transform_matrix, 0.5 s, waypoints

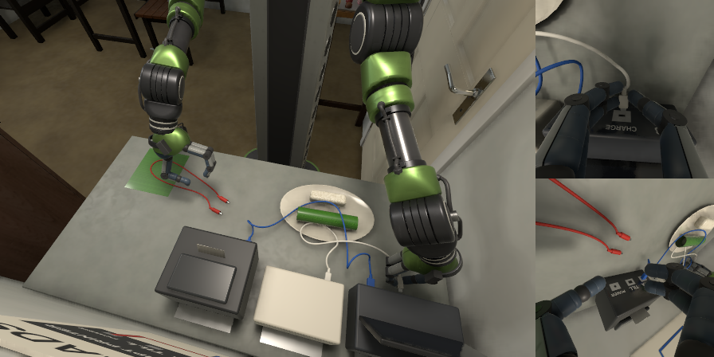R 441 -40 97, 19 60 -78, -52 73 43, 46, tips 0 -32 130, 12 31 131, -12 31 131. L 469 483 47, 9 -1 -100, -14 99 -2, 6, tips 0 12 146, 12 -10 147, -12 -13 147. Base. Camera 701 259 635, -51 -21 -83, -39 92 0
right matrix: -0.830 -0.525 0.189 0.441 -0.328 0.733 0.596 -0.040 -0.452 0.433 -0.780 0.097; gripper: 0.046; thumb: 0.000 -0.032 0.130; index: 0.012 0.031 0.131; middle: -0.012 0.031 0.131
left matrix: -0.986 -0.138 0.092 0.469 -0.139 0.990 -0.010 0.483 -0.090 -0.023 -0.996 0.047; gripper: 0.006; thumb: 0.000 0.012 0.146; index: 0.012 -0.010 0.147; middle: -0.012 -0.013 0.147
base: 0.000 0.000 0.000

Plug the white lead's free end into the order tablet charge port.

right matrix: -0.535 -0.844 0.029 0.441 -0.793 0.514 0.326 -0.048 -0.290 0.152 -0.945 0.081
left matrix: -0.986 -0.137 0.092 0.469 -0.139 0.990 -0.010 0.483 -0.090 -0.023 -0.996 0.047; gripper: 0.000; thumb: 0.000 0.001 0.142; index: 0.012 -0.002 0.144; middle: -0.012 -0.005 0.144
